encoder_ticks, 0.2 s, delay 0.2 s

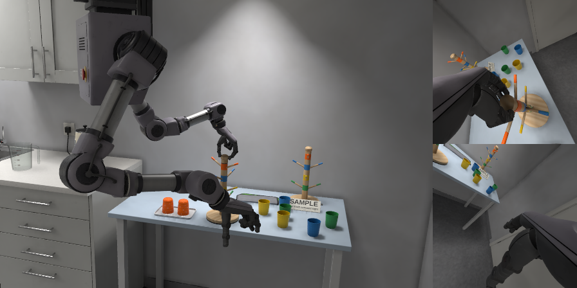R joints -37 13 121 2 -37 -5, 303 -328 1044, 17 -17 -97, 97 22 13, 96, tips 15 -12 123, 26 105 124, 5 106 125, -11 40 66, -27 37 59. L joints 26 7 82 17 -85 -24, 572 302 1115, -19 9 -98, -90 39 21, 31, tips 15 -24 124, 23 -71 125, 5 -71 125, -11 -40 59, -27 -38 54. Torso joints 746. Base. Camera -251 -1255 1568, 44 87 -22, 90 -44 3
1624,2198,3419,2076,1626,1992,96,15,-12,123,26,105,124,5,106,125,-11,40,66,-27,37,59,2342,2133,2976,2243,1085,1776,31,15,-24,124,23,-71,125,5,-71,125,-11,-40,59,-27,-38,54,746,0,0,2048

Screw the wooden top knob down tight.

1624,2199,3419,2075,1626,1993,96,15,-12,123,26,105,124,5,106,125,-11,40,66,-27,37,59,2462,2159,2803,2424,921,1160,17,16,-39,120,22,-62,123,5,-63,122,-11,-41,57,-27,-39,51,746,0,0,2048
